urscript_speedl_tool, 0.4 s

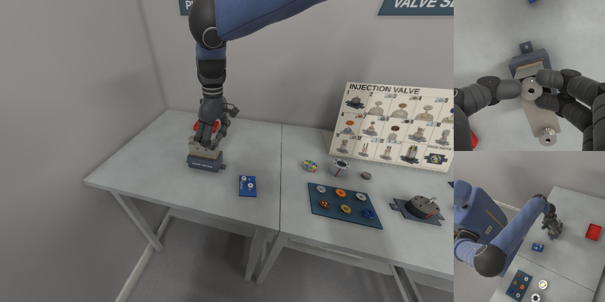R -43 359 469, -1 100 0, -57 0 -82, 14, tips 0 -20 158, 15 16 159, -15 17 160. Base. Head 3 40. Camera 479, 0 65 76, 100 0 0

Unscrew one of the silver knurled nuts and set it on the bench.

speedl(in_tool([-0.004, 0.001, 0.000, -0.01, 0.00, -1.81]), a=5)
rq_move(255)
set_thumb([0.000, 0.000, 0.000])
set_index([0.000, 0.000, 0.000])
set_middle([0.000, -0.003, -0.003])
set_base([0.000, 0.000, 0.000])
set_head([0.00, 0.00])
